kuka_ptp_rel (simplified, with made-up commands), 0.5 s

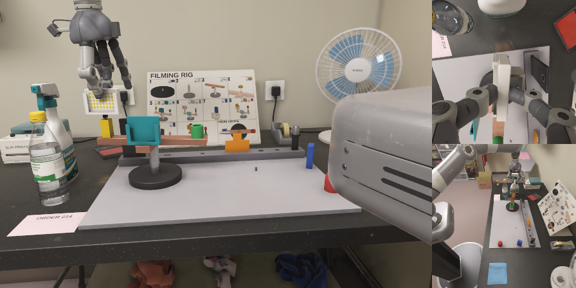R joints -37 61 -31 42 -4 95 18, 744 316 253, 5 -2 -100, 87 -50 5, 9, tips 0 -19 174, 30 97 176, 0 14 175, -30 95 176. Torso joints 752. Camera -33 357 330, 87 -39 -30, -42 -91 -2

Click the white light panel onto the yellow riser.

PTP_REL {A1 -0.06, A2 0.31, A3 0.18, A4 0.60, A5 0.47, A6 -1.15, A7 0.39}
GRIP(0.0)
